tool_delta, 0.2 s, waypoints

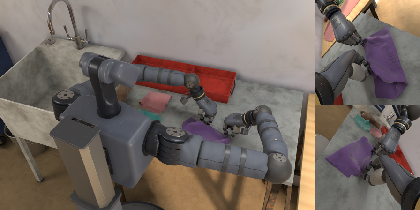R 258 1114 976, -6 100 5, -77 -8 63, 0, tips 17 41 123, 21 55 125, 7 45 63, -10 43 56, -22 42 51. L 156 1115 1060, -10 99 5, -85 -11 52, 0, tips 15 -41 122, 16 -55 124, 7 -45 63, -10 -43 56, -22 -42 51. Base. Camera 1141, -4 68 73, 100 6 0

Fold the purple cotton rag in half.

R500491502506501500500t500515494i499484492m500500500r499500500l500500500 L501491501505499505500t501488495i502514494m500500500r500500500l500500500 B500500500
